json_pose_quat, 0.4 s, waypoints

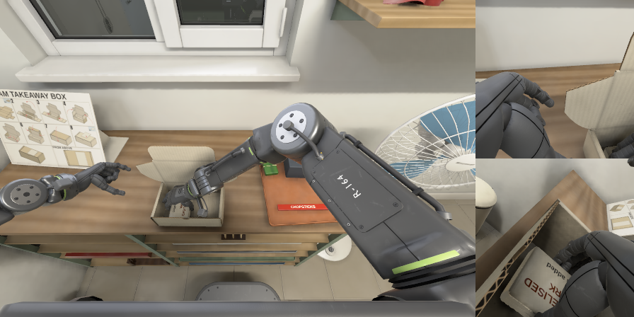R 392 201 794, 0 12 -99, 2 99 12, 62, tips 12 1 105, 17 75 106, 3 76 105, -11 76 102, -23 74 92. L 419 339 932, 11 -66 -74, -99 -16 0, 48, tips 13 2 104, 12 -81 105, 5 -37 63, -8 -34 55, -18 -32 50. Base. Head 0 52. Camera 129 3 1403, 62 0 -78, 0 -100 0
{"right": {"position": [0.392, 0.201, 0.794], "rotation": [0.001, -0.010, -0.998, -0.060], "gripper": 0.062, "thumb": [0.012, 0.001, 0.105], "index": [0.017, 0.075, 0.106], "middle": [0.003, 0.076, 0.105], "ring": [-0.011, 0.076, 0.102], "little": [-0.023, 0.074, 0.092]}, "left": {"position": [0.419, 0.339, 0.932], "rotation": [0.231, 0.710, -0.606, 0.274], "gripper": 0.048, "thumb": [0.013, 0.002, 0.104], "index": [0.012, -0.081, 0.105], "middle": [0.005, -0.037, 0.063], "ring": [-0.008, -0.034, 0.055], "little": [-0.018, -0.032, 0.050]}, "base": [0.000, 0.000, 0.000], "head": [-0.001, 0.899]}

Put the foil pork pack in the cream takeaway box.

{"right": {"position": [0.392, 0.201, 0.792], "rotation": [0.000, -0.011, -0.998, -0.059], "gripper": 0.047, "thumb": [0.012, 0.018, 0.105], "index": [0.017, 0.067, 0.106], "middle": [0.004, 0.070, 0.105], "ring": [-0.011, 0.073, 0.102], "little": [-0.023, 0.075, 0.092]}, "left": {"thumb": [0.013, 0.003, 0.104], "little": [-0.018, -0.032, 0.049]}}
